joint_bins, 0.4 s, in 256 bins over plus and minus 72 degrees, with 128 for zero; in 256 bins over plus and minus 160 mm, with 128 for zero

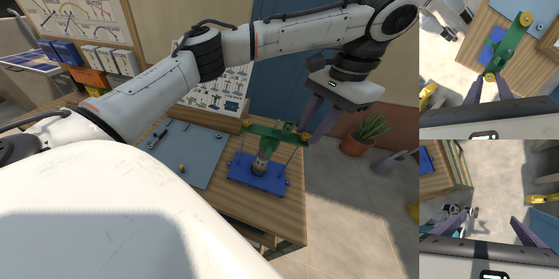R joints 147 73 -112 109 -64 115 -142, 337 -381 367, 0 0 -100, 0 -100 0, 128. L joints 99 14 -83 67 95 -102 -155, 541 73 262, 0 0 -100, 48 87 0, 37. Torso joints 360. Base. Head 45 46. Camera 127 57 551, 50 49 -71, 70 -71 0

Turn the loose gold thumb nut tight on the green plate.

128 128 128 128 128 128 128 255 128 128 128 128 128 128 195 73 128 128 128 128 128 128
